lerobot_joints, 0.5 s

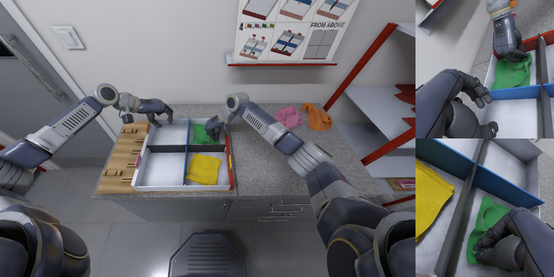R joints 15 61 -66 58 70 -74 -42, 565 -38 48, -5 -20 -98, 25 95 -20, 0, tips 13 41 126, 23 48 125, 6 51 127, -9 40 58, -21 40 53. L joints 55 76 -84 79 105 -55 -44, 567 186 158, 9 -15 -98, -52 84 -18, 28, tips 15 -25 124, 24 -68 125, 6 -69 125, -10 -41 66, -21 -39 59. Torso joints 650. Base. Head 0 52. Camera 110 1 634, 61 0 -79, 0 -100 0
{"right_j1.pos": 15.4, "right_j2.pos": 61.0, "right_j3.pos": -65.6, "right_j4.pos": 58.3, "right_j5.pos": 69.5, "right_j6.pos": -73.6, "right_j7.pos": -41.7, "right_grip.pos": 0, "right_thumb_x.pos": 12.8, "right_thumb_y.pos": 40.6, "right_thumb_z.pos": 125.9, "right_index_x.pos": 23.4, "right_index_y.pos": 47.9, "right_index_z.pos": 125.0, "right_middle_x.pos": 5.6, "right_middle_y.pos": 51.4, "right_middle_z.pos": 127.5, "right_ring_x.pos": -9.5, "right_ring_y.pos": 40.1, "right_ring_z.pos": 58.1, "right_little_x.pos": -21.1, "right_little_y.pos": 40.4, "right_little_z.pos": 52.6, "left_j1.pos": 54.5, "left_j2.pos": 75.7, "left_j3.pos": -84.3, "left_j4.pos": 79.3, "left_j5.pos": 105.5, "left_j6.pos": -55.4, "left_j7.pos": -43.7, "left_grip.pos": 30, "left_thumb_x.pos": 15.1, "left_thumb_y.pos": -25.0, "left_thumb_z.pos": 124.1, "left_index_x.pos": 23.7, "left_index_y.pos": -68.2, "left_index_z.pos": 125.1, "left_middle_x.pos": 6.4, "left_middle_y.pos": -68.6, "left_middle_z.pos": 125.2, "left_ring_x.pos": -9.8, "left_ring_y.pos": -40.6, "left_ring_z.pos": 65.8, "left_little_x.pos": -21.2, "left_little_y.pos": -39.1, "left_little_z.pos": 59.3, "t1.pos": 649.9, "forward.pos": 0.0, "left.pos": 0.0, "turn_left.pos": 0.0, "pan.pos": 0.0, "tilt.pos": 52.0}

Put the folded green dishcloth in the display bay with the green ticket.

{"right_j1.pos": 17.1, "right_j2.pos": 59.7, "right_j3.pos": -63.6, "right_j4.pos": 62.2, "right_j5.pos": 69.4, "right_j6.pos": -71.4, "right_j7.pos": -38.3, "right_grip.pos": 0, "right_thumb_x.pos": 17.2, "right_thumb_y.pos": 67.4, "right_thumb_z.pos": 116.0, "right_index_x.pos": 20.5, "right_index_y.pos": 37.3, "right_index_z.pos": 120.5, "right_middle_x.pos": 4.9, "right_middle_y.pos": 37.1, "right_middle_z.pos": 119.9, "right_ring_x.pos": -10.5, "right_ring_y.pos": 41.6, "right_ring_z.pos": 56.6, "right_little_x.pos": -21.2, "right_little_y.pos": 41.7, "right_little_z.pos": 51.0, "left_j1.pos": 54.5, "left_j2.pos": 75.7, "left_j3.pos": -84.3, "left_j4.pos": 79.3, "left_j5.pos": 105.5, "left_j6.pos": -55.4, "left_j7.pos": -43.7, "left_grip.pos": 30, "left_thumb_x.pos": 15.3, "left_thumb_y.pos": -25.0, "left_thumb_z.pos": 124.1, "left_index_x.pos": 23.7, "left_index_y.pos": -68.5, "left_index_z.pos": 125.2, "left_middle_x.pos": 6.3, "left_middle_y.pos": -69.3, "left_middle_z.pos": 124.7, "left_ring_x.pos": -9.8, "left_ring_y.pos": -40.8, "left_ring_z.pos": 65.5, "left_little_x.pos": -20.8, "left_little_y.pos": -39.2, "left_little_z.pos": 58.8, "t1.pos": 649.9, "forward.pos": -0.1, "left.pos": -0.1, "turn_left.pos": 0.0, "pan.pos": -0.1, "tilt.pos": 52.0}
